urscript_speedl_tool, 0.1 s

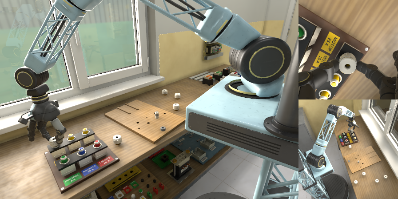R -436 450 637, 1 100 -1, -92 1 38, 32, tips 0 -30 176, 30 100 175, 0 25 177, -30 108 170. Camera 544, -2 41 91, 100 5 0

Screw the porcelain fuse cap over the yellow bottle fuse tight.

speedl(in_tool([-0.004, -0.003, 0.002, 0.00, -0.01, 1.87]), a=5)
rq_move(225)
set_thumb([0.000, 0.000, 0.000])
set_index([0.000, 0.000, 0.000])
set_middle([0.000, 0.015, 0.003])
set_ring([0.000, 0.000, 0.000])
